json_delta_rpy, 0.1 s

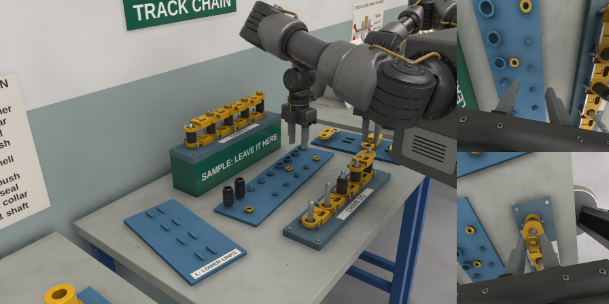R 409 -89 150, 0 0 -100, -95 -32 0, 24. L 537 94 138, -1 0 -100, -100 -8 1, 44. Base. Camera -391 876 667, 79 -45 -42, -51 -86 -4

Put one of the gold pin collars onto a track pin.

{"right": {"grip": 0.00}, "left": {"position": {"x": 20.0, "y": 1.8, "z": -2.8}, "rotation": {"roll": 0.0, "pitch": 0.1, "yaw": -1.4}}}
